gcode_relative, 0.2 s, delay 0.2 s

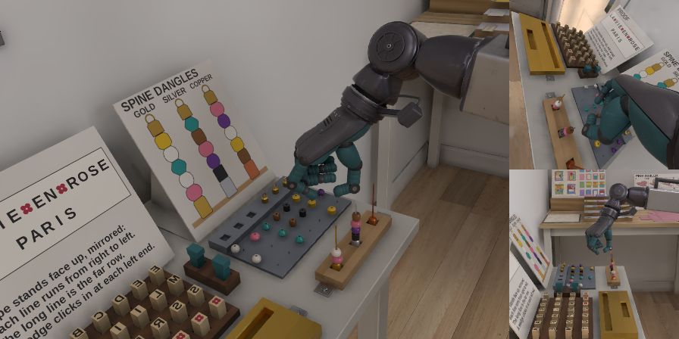R 649 284 893, -5 1 -100, 46 89 -1, 8, tips 18 29 104, 18 67 105, 6 36 87, -9 31 78, -19 32 70. Base. Camera 186 635 1300, 76 -39 -51, -51 -85 -11

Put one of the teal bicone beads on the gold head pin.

G91 G1 X8.0 Y6.8 Z-25.2 A0.9 B-0.2 C0.2 S8.2
